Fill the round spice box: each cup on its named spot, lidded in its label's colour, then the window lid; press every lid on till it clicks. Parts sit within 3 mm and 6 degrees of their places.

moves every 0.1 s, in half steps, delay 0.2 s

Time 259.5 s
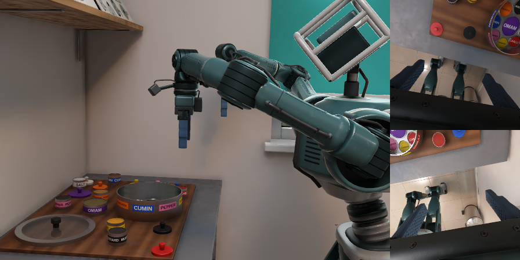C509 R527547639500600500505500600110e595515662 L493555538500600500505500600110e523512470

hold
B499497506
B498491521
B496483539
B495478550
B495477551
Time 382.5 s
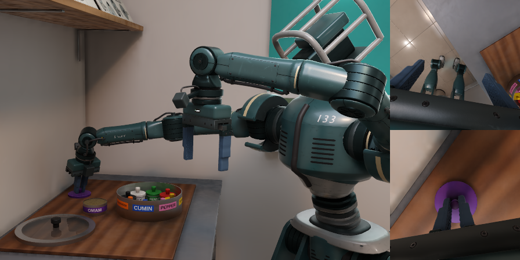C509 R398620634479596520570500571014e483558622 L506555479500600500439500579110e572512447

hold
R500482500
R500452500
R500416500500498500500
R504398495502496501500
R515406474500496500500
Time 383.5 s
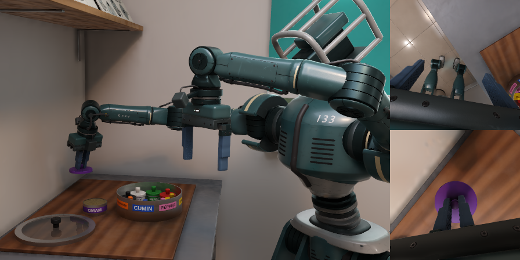C509 R403595624478595520567500574014e488550631 L506555479500600500439500579110e572512447

R551504402498496499500
R551504402
R549504406498496499500
R538502427
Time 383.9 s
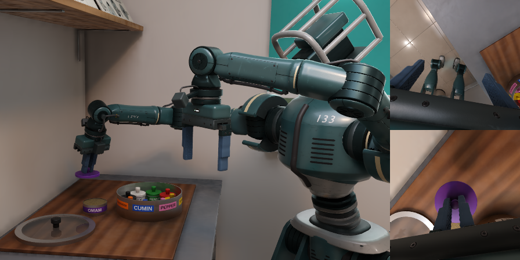C509 R414595603477595520565500576014e489550633 L506555479500600500439500579110e572512447

R527500450
R512500477
R503502493
hold
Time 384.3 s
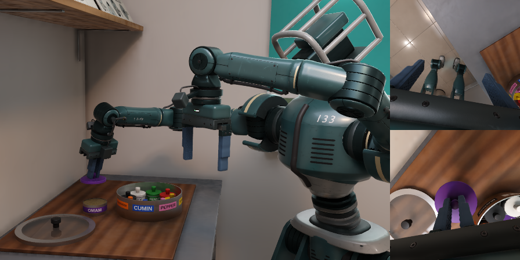C509 R420595591477595519564500577014e488551631 L506555479500600500439500579110e572512447

R500500500500498500500
hold
hold
R504518495503500503500
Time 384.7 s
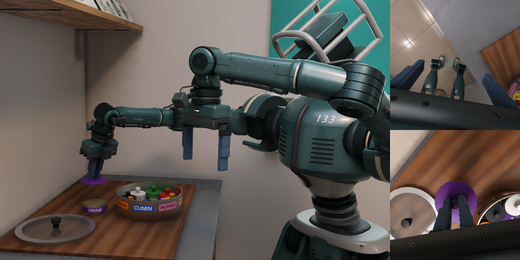C509 R420595591477596519563500577014e488551631 L506555479500600500439500579110e572512447

R507538492507500509500
R510550491510500513500
R510552491508500512500
R507546492506500507500
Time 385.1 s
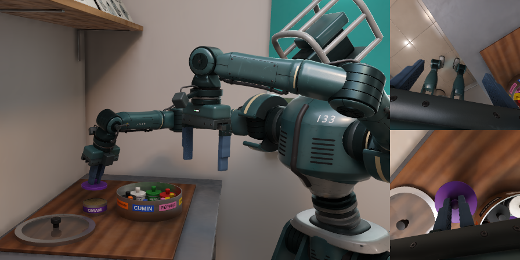C509 R422602590472593523563500577014e488553631 L506555479500600500439500579110e572512447

R504536495503500503500
R501524498
R500518500
R497510503
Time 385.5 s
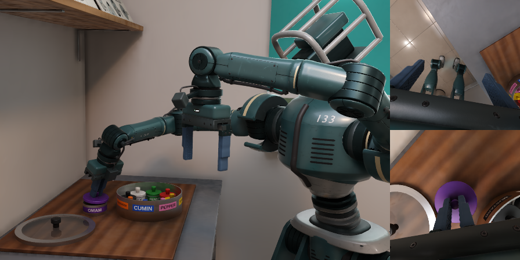C509 R423610589468591526563500577014e488555631 L506555479500600500439500579110e572512447

R493504506499500497500
R493506506492500488500
R494512504486500481500
R497516503488500487500
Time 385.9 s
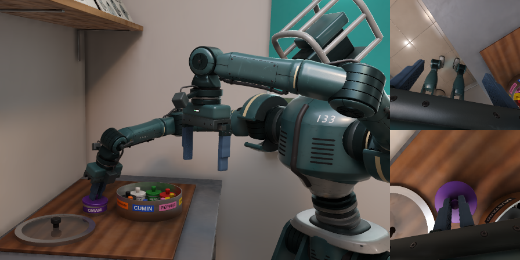C509 R422612590472593524563500577014e488555631 L506555479500600500439500579110e572512447

R497520503e500498500
R497528503e500496500
R496534505e497502497
Re502510501
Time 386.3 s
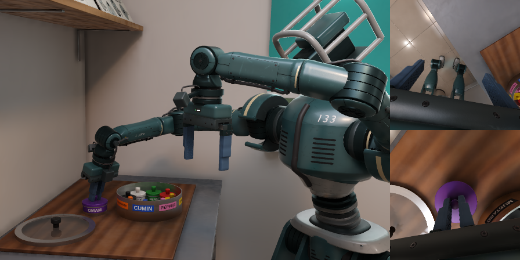C509 R421613590477596519564500577014e488554630 L507555479500600500439500579110e572512447

R496534505
hold
hold
R497516503
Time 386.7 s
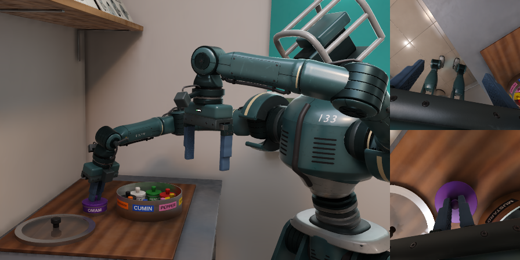C509 R421613590477595518564501577014e488555630 L507555479499600500439500579110e572512447

R499496502
R499468502
R500436500
R503412499502498501500
R508408501502494501500
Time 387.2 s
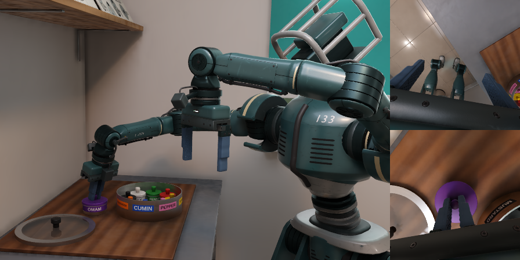C509 R421608590477596518563500577014e488553631 L506555479500600500439500579110e572512447

R537428504500494500500
R572454510500494500500
R591478511500494500500
R599494512500494500500
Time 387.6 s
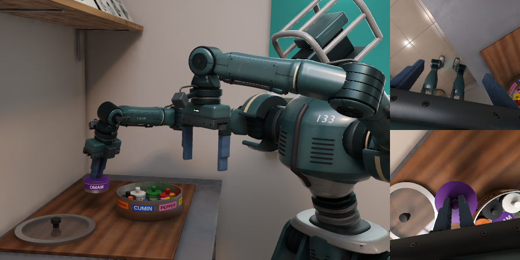C509 R427592590476596518560500580014e491549636 L506555479500600500439500579110e572512447

R601502511498494499500
R601502511499494497500
R599502510501496498500
R593502510501496498500
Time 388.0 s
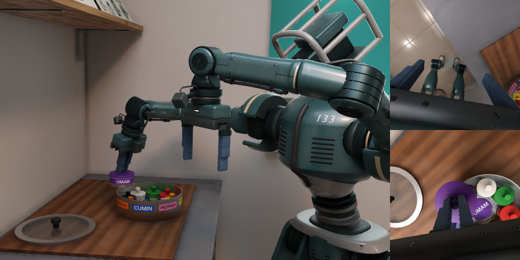C509 R448590593475595516556501583014e503545648 L506555479500600500439500579110e572512447

R572500508499496497500e538494529
R549500507
R524502504500498500500
hold
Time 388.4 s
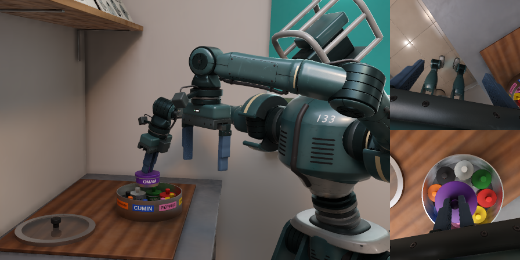C509 R466590595475596516554500584014e511543654 L506555479500600500439500579110e572512447

hold
hold
R490516504
R482536508
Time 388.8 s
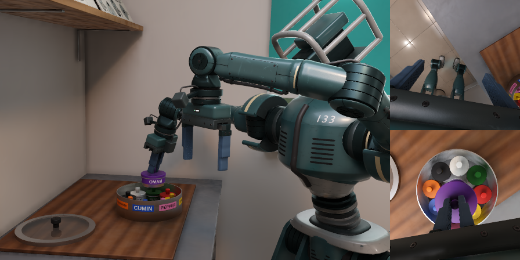C509 R467590595475596516553500585014e512543654 L506555479500600500439500579110e572512447

R486556507
R494566504
R499562502
R501550498498500499500
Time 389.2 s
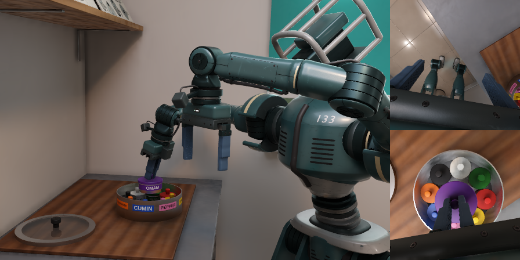C509 R465599596475595516553500585014e512543654 L506555479500600500439500579110e572512447

R501536498
R501526498
R503518499
R500512500
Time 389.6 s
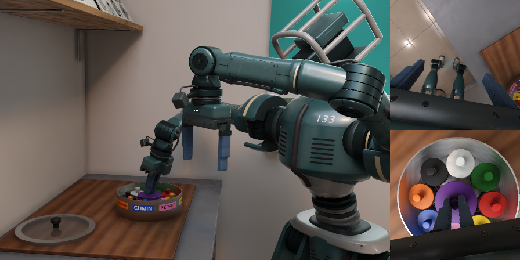C509 R464610596475596515553500585014e511543653 L506555479500600500439500579110e572512447

hold
R501502498
hold
hold
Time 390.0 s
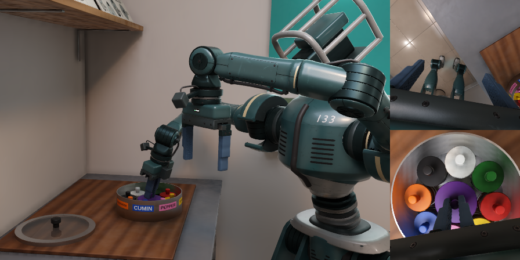C509 R464612596475595516553500585014e510543653 L506555479500600500439500579110e572512447

R501504498500500500510
hold
hold
R503504503499500497500
R503490503
